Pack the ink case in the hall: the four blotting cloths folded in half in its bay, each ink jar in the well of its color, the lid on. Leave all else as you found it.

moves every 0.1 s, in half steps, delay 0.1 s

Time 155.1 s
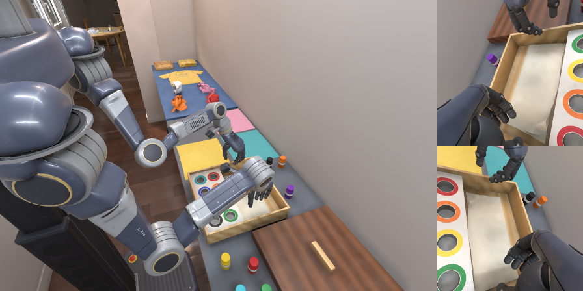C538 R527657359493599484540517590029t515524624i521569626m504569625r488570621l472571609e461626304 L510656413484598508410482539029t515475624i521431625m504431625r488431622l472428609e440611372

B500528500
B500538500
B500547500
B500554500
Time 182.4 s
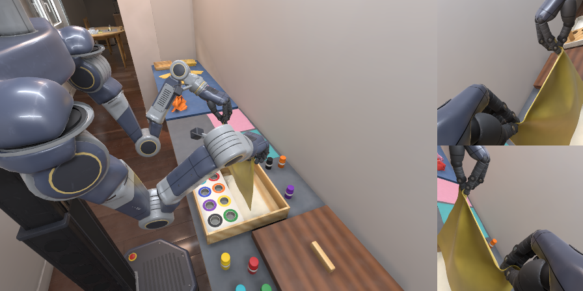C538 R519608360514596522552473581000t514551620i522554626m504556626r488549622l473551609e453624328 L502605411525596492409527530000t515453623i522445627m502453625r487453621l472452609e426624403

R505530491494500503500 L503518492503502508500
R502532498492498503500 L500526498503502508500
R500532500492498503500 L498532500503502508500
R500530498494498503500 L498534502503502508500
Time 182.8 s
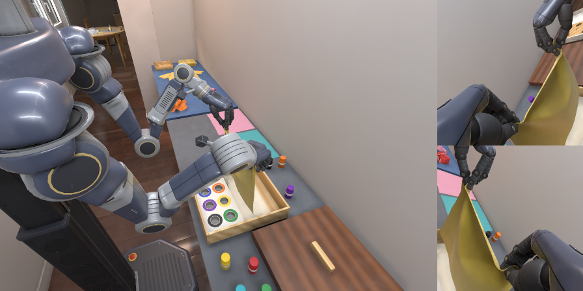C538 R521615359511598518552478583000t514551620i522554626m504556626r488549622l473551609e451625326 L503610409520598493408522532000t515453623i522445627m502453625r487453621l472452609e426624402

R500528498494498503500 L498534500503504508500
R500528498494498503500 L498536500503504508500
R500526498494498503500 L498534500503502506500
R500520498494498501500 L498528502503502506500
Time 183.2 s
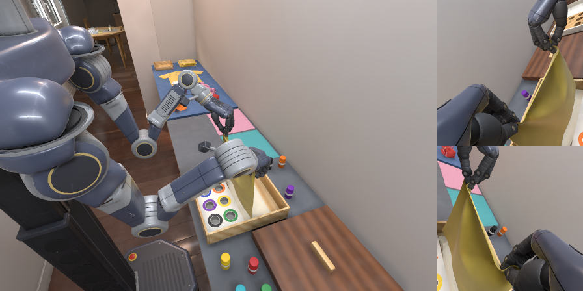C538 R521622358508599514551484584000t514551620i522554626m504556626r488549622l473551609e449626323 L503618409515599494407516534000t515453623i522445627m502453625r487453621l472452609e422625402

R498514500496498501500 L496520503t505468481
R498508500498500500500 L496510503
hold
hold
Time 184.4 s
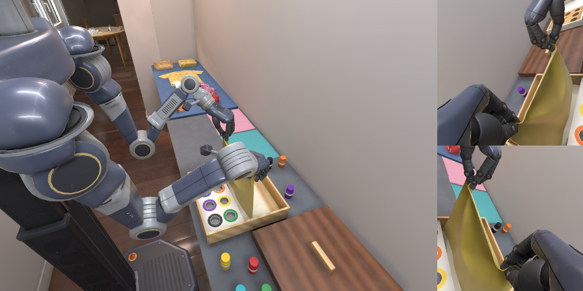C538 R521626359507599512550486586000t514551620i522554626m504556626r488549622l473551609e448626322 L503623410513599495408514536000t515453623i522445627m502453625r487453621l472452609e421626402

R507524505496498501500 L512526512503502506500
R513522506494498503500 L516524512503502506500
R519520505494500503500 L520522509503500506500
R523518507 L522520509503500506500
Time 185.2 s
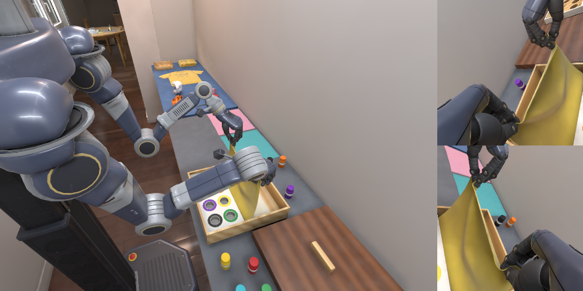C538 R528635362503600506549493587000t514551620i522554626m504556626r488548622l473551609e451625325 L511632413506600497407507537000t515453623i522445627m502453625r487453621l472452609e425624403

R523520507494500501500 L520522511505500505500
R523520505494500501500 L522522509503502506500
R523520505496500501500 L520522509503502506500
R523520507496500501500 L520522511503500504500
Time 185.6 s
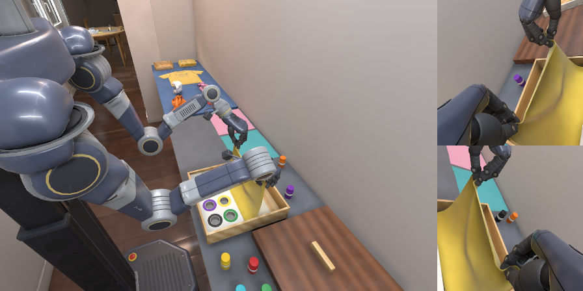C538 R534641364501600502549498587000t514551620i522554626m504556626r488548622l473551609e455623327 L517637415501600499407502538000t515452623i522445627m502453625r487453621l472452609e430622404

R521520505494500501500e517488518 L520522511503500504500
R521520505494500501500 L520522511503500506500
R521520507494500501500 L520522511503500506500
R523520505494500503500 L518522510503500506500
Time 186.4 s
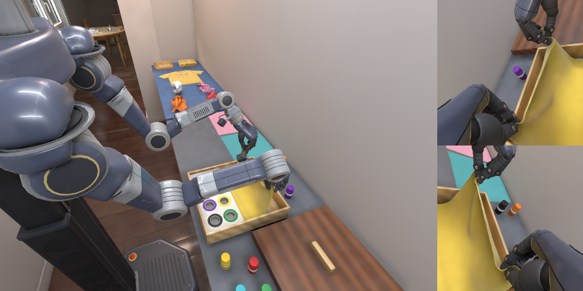C538 R542650367497600496549505587000t514551620i522554626m504556626r488548622l473551609e461620332 L526647418495600502408495538000t515452623i522444627m502453625r487453621l472452609e436619406

R523520505496500501500 L520522511503502504500
R521522505496500501500 L518522512503502504500
R519518503496500501500 L516520510503500504500
R514514502496498499500 L511516508503500504500
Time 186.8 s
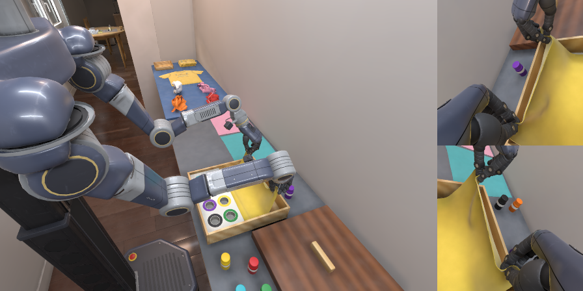C538 R547655369495600493548509587000t514551620i522554626m504556626r488548622l473551609e466617333 L531652419492600503408491538000t515452623i522444627m502453625r487453621l472452609e441616407

R510508501 L505510507
R506502497498500498500
L497500505
hold
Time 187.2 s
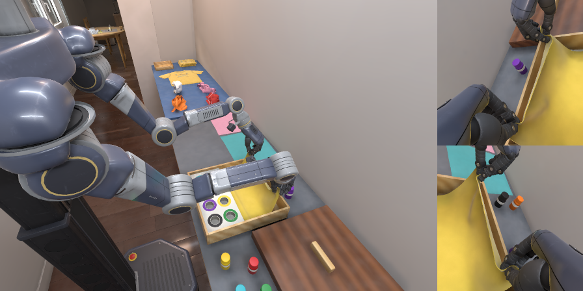C538 R549657370495599491548510587000t514551620i522554626m504556626r488548622l473551609e468616334 L532654420491600503408490538000t515452623i522444627m502453625r487453621l472452609e442614408

R499498496
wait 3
R502498498 L499500504
R504498497498500500500 L503500506502502502500
R506498499 L509502509503502504500
R508500501496500501500 L512502510503500504500
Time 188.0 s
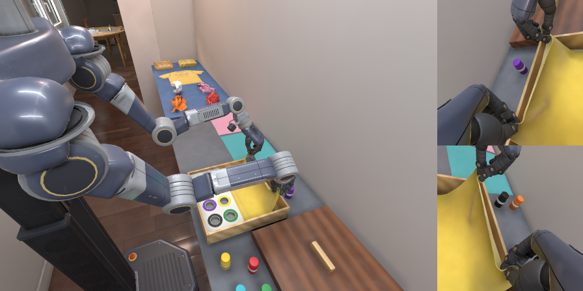C538 R549657370494599491547511587000t514551620i522554626m504556626r488548622l473551609e469615334 L534654420490599504408489539000t515452623i522444627m502453625r487453621l472452609e444613408

R508502501 L514502510503500504500
R508500499496502501500 L514502510
R506500499 L509500509502500502500
R506498499498500500500 L503500508502500502500
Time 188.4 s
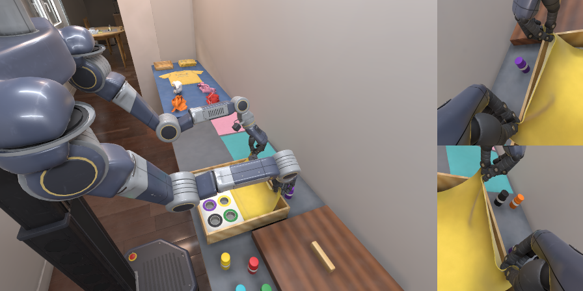C538 R551658371493599489548513587000t514551620i522554626m504556626r488548622l473551609e471614335 L537654422488599505409487538000t515452623i522444627m502453625r487453621l472452609e448610409

L501500506
hold
hold
hold
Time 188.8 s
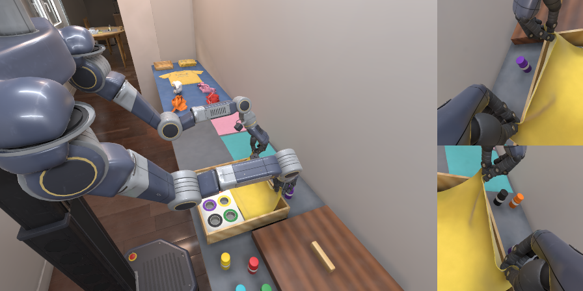C538 R551658371493599489548513587000t514551620i522554626m504556626r488548622l473551609e471613335 L538655422488599505409487538000t515452623i522444627m502453625r487453621l472452609e448609410

hold
hold
hold
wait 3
R497502496498500498500 L492506503502500502500
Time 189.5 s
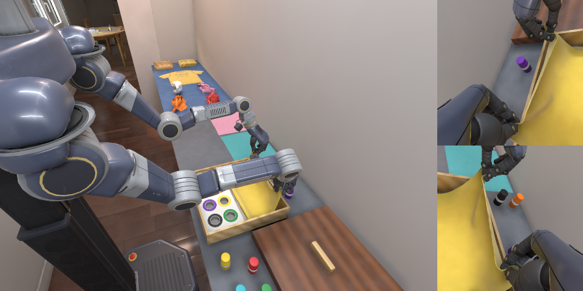C538 R551658371493599489548513587000t514551620i522554626m504556626r488548622l473551609e471613335 L538655422488599505409487538000t515452623i522444627m502453625r487453621l472452609e448609410

R497508496496500501500 L488512502503500504500
R495516495494500501500 L484520498503502506500
R493520495494500501500 L481526497503502506500
R489522495492500503500 L479528495503500508500
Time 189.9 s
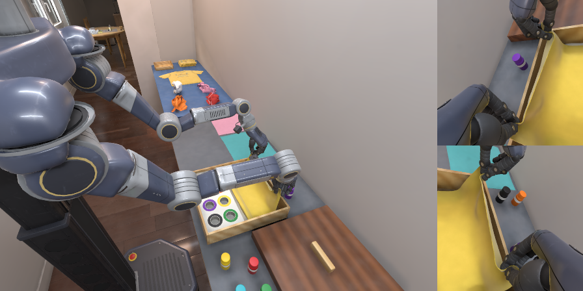C538 R551661371492599486548516587000t514551620i522554626m504556626r488548622l473551609e471613335 L536658421485599506409484538000t515452623i522444627m502453625r487453621l472452609e448610409

R489518495492500503500 L477526493503500508500
R487518496494500503500 L473524494503500508500
R485518494494500501500 L473522494503500508500
R481514493492500501500 L471520492503502508500
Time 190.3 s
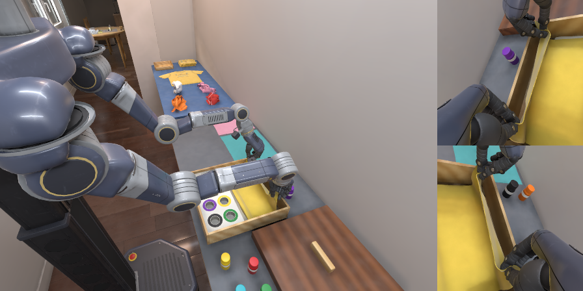C538 R548666370489598481547522586000t514551620i522554626m504556626r488548622l473551609e470614334 L531664419480598508410478537000t515452623i522444627m502453625r487453621l472452609e445613408

R478512491492500503500 L469520492505502507500
R476512489494500503500 L469518492505500505500
R476514489494500501500 L469518492503500506500
R476514489494500501500 L469518492503502508500
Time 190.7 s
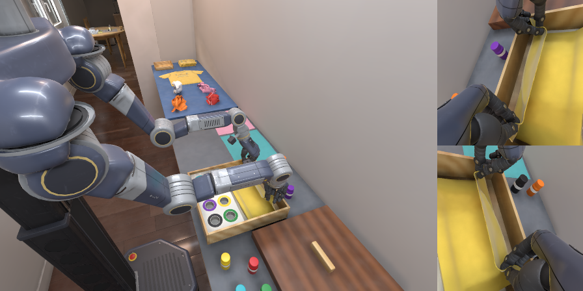C538 R543669369487597478547526585000t514551620i522554626m504556626r488548622l473551609e468616334 L526667418477597510411475537000t515452623i522444627m502453625r487453621l472452609e442615407

R474514490494500503500 L467518493503502508500
R476512489494500503500 L467518493503500506500
R478514489494500501500 L469518492503500506500
R478514491494500501500 L469518492
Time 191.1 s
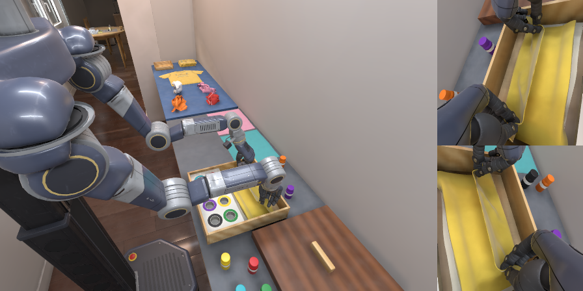C538 R538672367485595474546530583000t514551620i522554626m504556626r488548622l473551609e463619332 L519672415472595512412470537000t515452623i522444627m502453625r487453621l472452609e436619405

R478516491 L469520494501500506500
R478516489496500501500 L469520494501500506500
R480514489496500501500 L469518492503502506500
R483512492 L473516494
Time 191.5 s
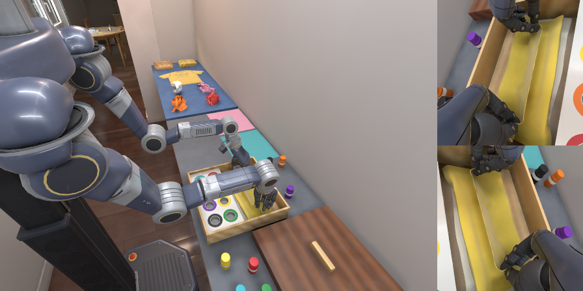C538 R534676365484595472546532583000t514551620i522554626m504556626r488548622l473551609e461620330 L514675413470595512413468536000t515452623i522444627m502453625r487453621l472452609e433621405

R487508494498498500500 L479512497
hold
R497500496498500500500 L492502503
hold
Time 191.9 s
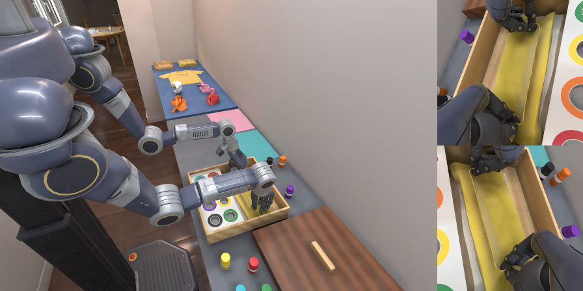C538 R531677364484594471545533583000t514551620i522554626m504556626r488548622l473551609e459621329 L512677412469594513413467537000t515452623i522444627m502453625r487453621l472452609e430622404

hold
R502496498504500497500 L495500505500500498500
R504496497507500495500 L497500505497498494500
R505496495511502490500 L499500506496498488500
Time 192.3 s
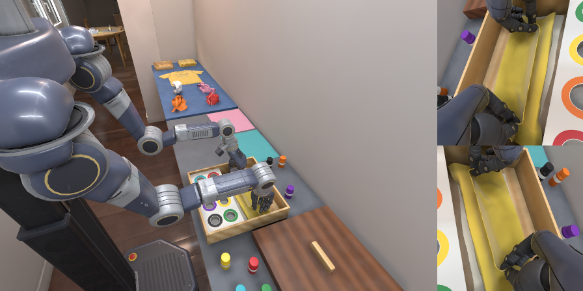C538 R532677365484595473546532583000t514551620i522554626m504556626r488548622l473551609e459622329 L512677413471595512412468536000t515452623i522444627m502453625r487453621l472452609e430622404

R506496497515502490500 L499500506493498483500
R506498497519502489500 L499500508493498481500
R506498497518502487500 L499500508493498481500
R506498497518502487500 L501500506493498481500
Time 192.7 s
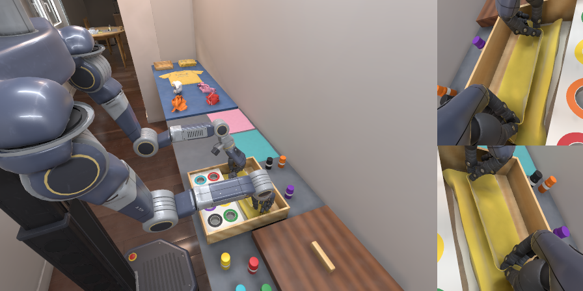C538 R533677365490598484549518585000t514551620i522554626m504556626r488548622l473551609e455624326 L513677413483598507409482536000t515452623i522444627m502453625r487453621l472452609e425624404

R506498497517502490500 L501500506493498483500
R506496497515502492500 L501500506494500485500
R504496497511502494500 L499500506496500488500
R504498497505502495500
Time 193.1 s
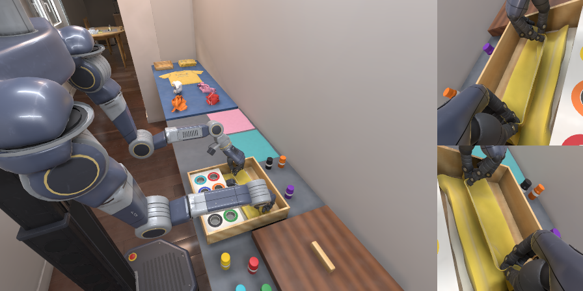C538 R534677365497600496551505586000t514551620i522554626m504556626r488548622l473551609e452625323 L514677414495600502407495536000t515453623i522445627m502454625r487453621l472452609e420626403

R502498498
hold
L496500501500500500500
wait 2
R502492500e504496512 L500496502
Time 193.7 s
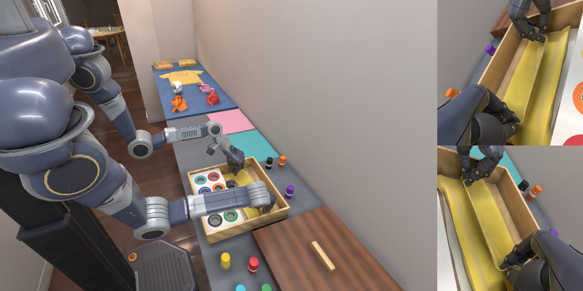C538 R535677365498600497551503586000t514551620i522554626m504556626r488548622l473551609e451626322 L514677414497600502406497535000t515453623i522445627m502454625r487453621l472452609e419626403

R506488501 L507488505500500500500
R511480505 L511480506
R515476504502502500500 L515476508498500498500
R517472504 L517472508
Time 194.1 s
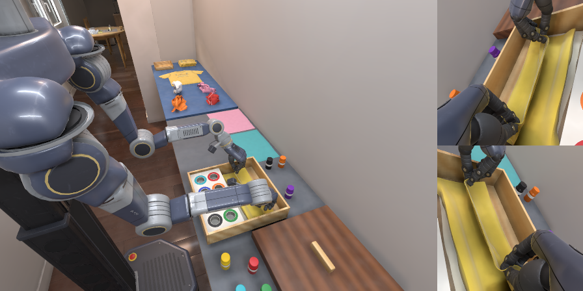C538 R536675366498600497551503586000t514551620i522554626m504556626r488548622l473551609e452625324 L517674415497600501406497535000t515453623i522445627m502454625r487453621l472452609e421626404

R515472504502502498500 L515472508500498498500e524492497
R513472504 L515470508
R512472502502500498500 L515470506500500498500
R514472502504502497500 L515468508
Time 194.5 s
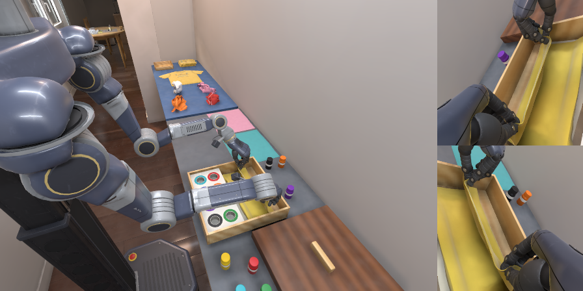C538 R540669367499600499552501585000t514551620i522554626m504556626r488548622l473551609e455624326 L522667416499600500406499534000t515453623i522445627m502454625r487453621l472452609e426624404

R513472504504502497500 L513470508500498498500
R513472504504502497500 L515470508499498496500
R512472502 L515470506499498496500
R510470503504502497500 L515468506497498494500
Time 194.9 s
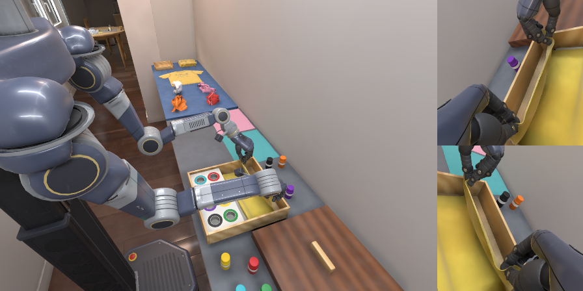C538 R543664368500600501553499585000t514551620i522554626m504556626r488548622l473551609e457623327 L525661418501600500406501533000t515453623i522445627m502454625r487453621l472452609e428623404

R510470503506502497500 L513468506
R510472503506500497500 L511468506499500494500
R510470501503500495500 L513468504499500494500
R508468501503500495500 L511468505499498494500
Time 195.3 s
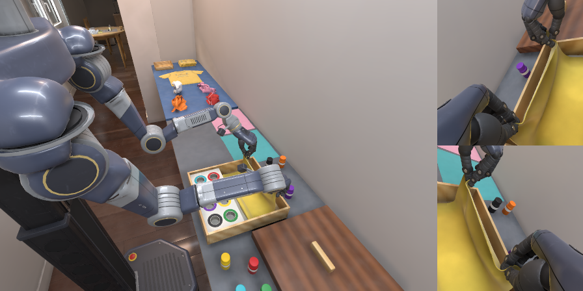C538 R546657369503600505554494584000t514551620i522554626m504556626r488548622l473551609e459622329 L529654419505600498406506533000t515453623i522445627m502454625r487453621l472452609e432621405

R506468501506500497500 L509466505497498494500
R506468501506500497500 L507466505497500494500
R506468501506500497500 L507466503499500494500
R504466501506500497500 L505466503499500494500
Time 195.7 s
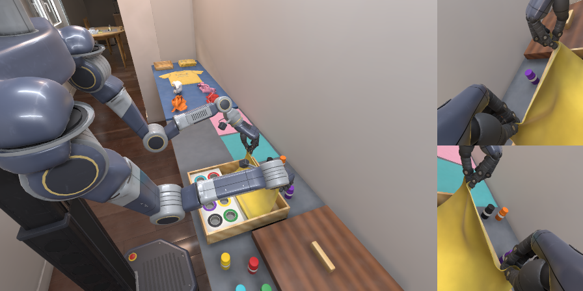C538 R548651370505600508554490584000t514550620i522554626m504556626r488548622l473551609e460621329 L531648420509600497406510532000t516453623i522445627m502454625r487453621l472452609e434620406

R504468499504500497500 L504466501497500494500
R502472500504500497500 L502472502
R502480500504500497500 L500480502499500496500
R500490500 L500488500
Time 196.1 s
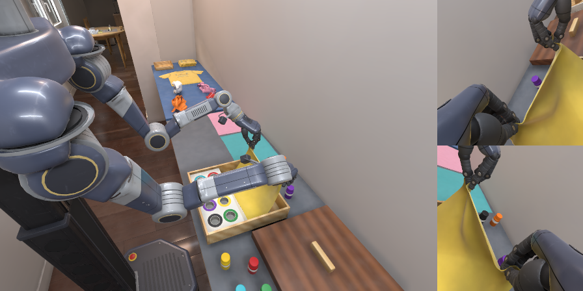C538 R549644370507599512553486583000t514550620i522554626m504556626r488548622l473551609e462620330 L532641420513599496406514532000t516453623i522445627m503454625r487453621l472452609e435619406

R498496498
L498498500
hold
hold
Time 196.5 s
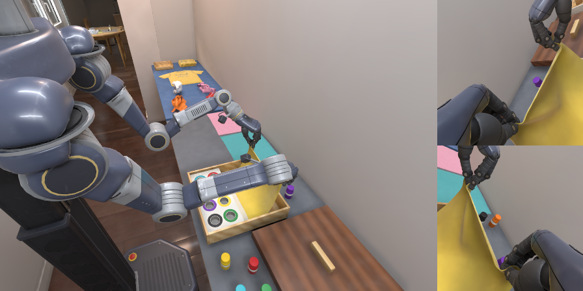C538 R549644370507599512553486583000t514550620i522554626m504556626r488548622l473551609e462620330 L533640420513599496406514532000t516453623i522445627m503454625r487453621l472452609e435619406

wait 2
R502504500 L502504500
R506510501 L506510501
R510518503 L508516503500500502500
R511526505498502500500 L511522505
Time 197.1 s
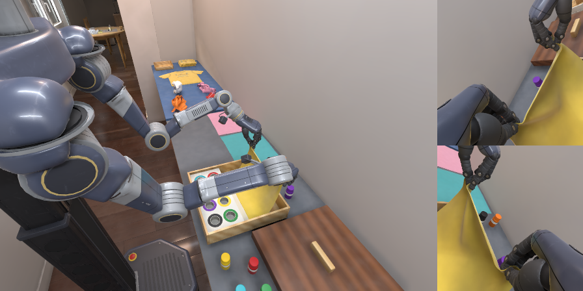C538 R550645370507599512553486583000t514550620i522554626m504556626r488548622l473551609e462620330 L533642421513599496406514532000t516453623i522445627m503454625r487453621l472452609e436619406

R510528503 L510526503
R508528501498500500500 L508526503502500502500
R506528501 L504528501
R504528501498500500500e505496507 L502530500500500502500
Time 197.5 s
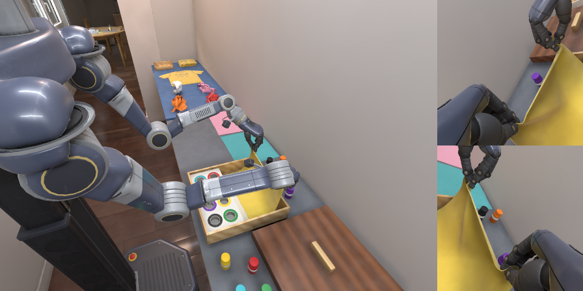C538 R553651371506599511554488583000t514550620i522554626m504556626r488548622l473551609e463619330 L536647421511599496406512532000t516453623i522445627m502454625r487453621l472452609e437618407

R500526500496500503500 L498530500500500502500
R494526499 L496528501503500504500
R491524495496500501500 L490528497
R487522494496500501500 L485528494501500504500
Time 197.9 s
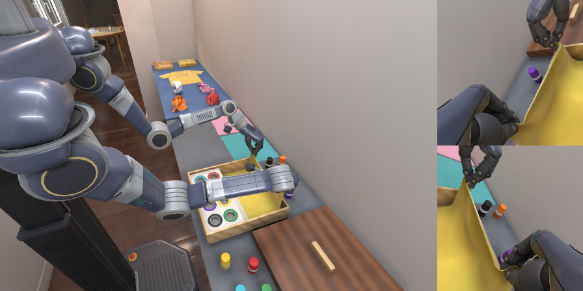C538 R553659371505600509554490584000t514550620i522554626m504556626r488548622l473551609e463619331 L536655422509600497406509532000t515453623i522445627m502454625r487453621l472452609e436619407

R485520494496500503500 L483526492501500504500
R483520494496500503500 L481524493503500504500
R481520495496500503500 L479522493503500504500
R479516493496500503500 L477520493503500504500
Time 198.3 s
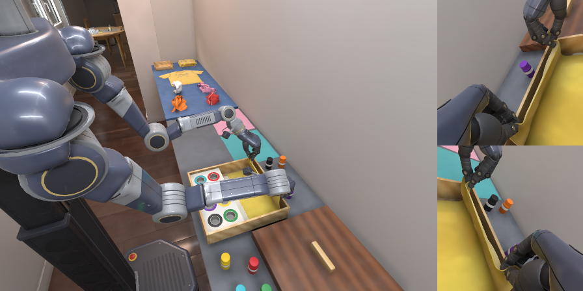C538 R550663370503600506554493584000t514550620i522554626m504556626r488548622l473551609e462620330 L533660420506600498406506532000t516453623i522445627m502454625r487453621l472452609e434620406

R479516493496500503500 L475520492503500504500
R477516491496500503500 L475518492501500504500
R477514491496500501500 L475518492501500506500
R477514491496500501500 L475516492
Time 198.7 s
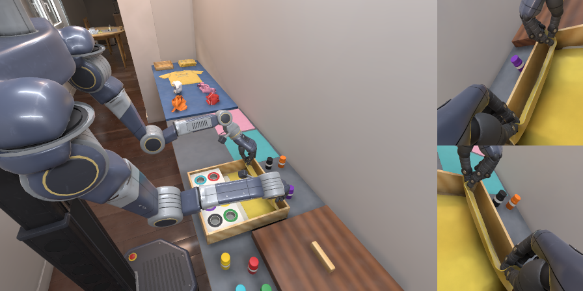C538 R546667369501600503554497584000t514551620i522554626m504556626r488548622l473551609e459622328 L528665419503600499405503532000t515453623i522445627m502454625r487453621l472452609e430622405

R478516491496500503500 L473518492503500504500
R478516491496500503500 L475518492503500506500
R479516493494500503500 L475520492
R479516493 L475520492501500504500
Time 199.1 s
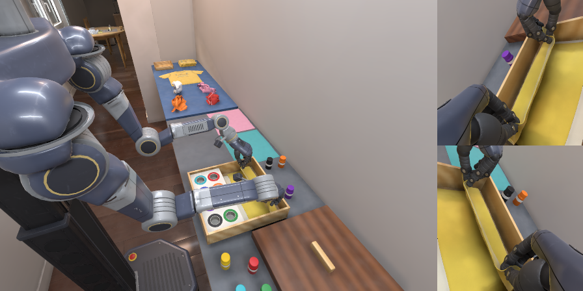C538 R540671367500600500554500584000t514551620i522554626m504556626r488548622l473551609e454624325 L522670417499600501405499532000t515453623i522445627m502454625r487453621l472452609e425624404

R478518491496500503500 L475520492501500506500
R478518491496500503500 L475518492503500506500
R477516491494500503500 L475518492503500504500
R478516491 L477518493501500504500
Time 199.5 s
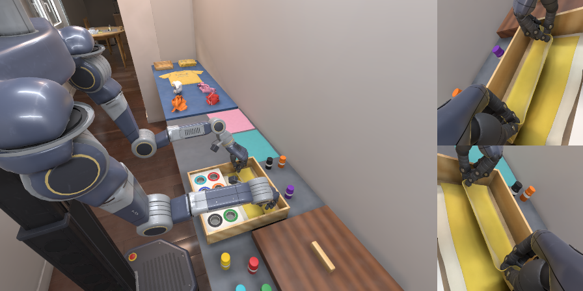C538 R537674366498600497554503584000t514551620i522554626m504556626r488548622l473551609e452625324 L517674415496600501405496532000t515453623i522445627m502454625r487453621l472452609e422626403

R483512492496500503500 L479516495501500504500
R487510494 L483510494
R492504497498500500500 L492504497502500502500
L496502501
